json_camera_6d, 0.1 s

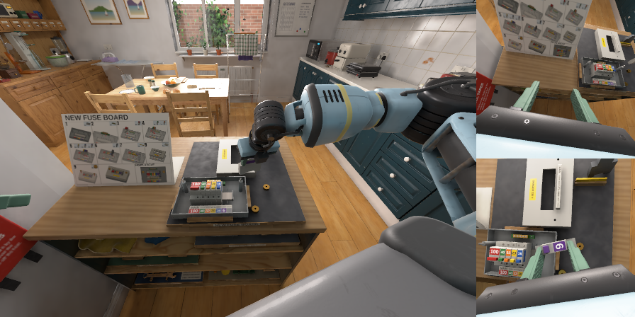R 44 8 544, -13 43 89, 96 -18 22, 44. L -415 70 277, 6 14 99, 100 6 -7, 62. Base. Head -20 40. Camera 532, 0 -77 -64
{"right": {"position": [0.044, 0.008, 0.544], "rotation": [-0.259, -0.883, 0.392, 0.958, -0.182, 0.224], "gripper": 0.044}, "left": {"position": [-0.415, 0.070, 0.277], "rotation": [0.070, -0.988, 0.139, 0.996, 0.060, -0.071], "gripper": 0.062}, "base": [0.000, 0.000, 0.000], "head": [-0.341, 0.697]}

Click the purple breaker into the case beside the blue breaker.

{"right": {"position": [0.018, 0.015, 0.535], "rotation": [-0.589, -0.767, 0.254, 0.758, -0.416, 0.503], "gripper": 0.034}, "left": {"position": [-0.415, 0.070, 0.277], "rotation": [0.070, -0.988, 0.140, 0.996, 0.060, -0.071], "gripper": 0.062}, "base": [0.000, 0.000, 0.000], "head": [-0.338, 0.697]}
